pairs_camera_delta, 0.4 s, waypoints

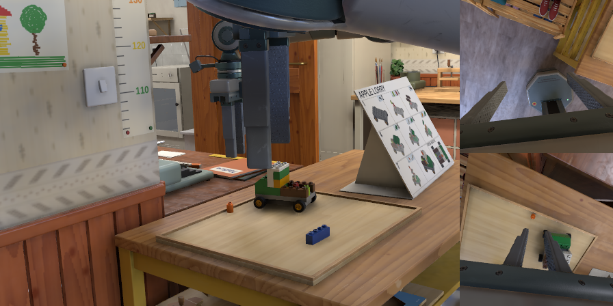R 13 -6 1310, 5 98 19, 44 -20 88, 34. L 46 -10 649, 5 98 20, 24 -20 95, 128. Base. Camera 1212, -5 -98 -20

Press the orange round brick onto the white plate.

R: position x=-14 y=+84 z=+10 rotation rx=+0.2 ry=-0.1 rz=+0.2 | L: position x=+1 y=+0 z=+1 rotation rx=+0.1 ry=+0.0 rz=+0.1 | base forward=+0 left=+0 turn_left=+0.0
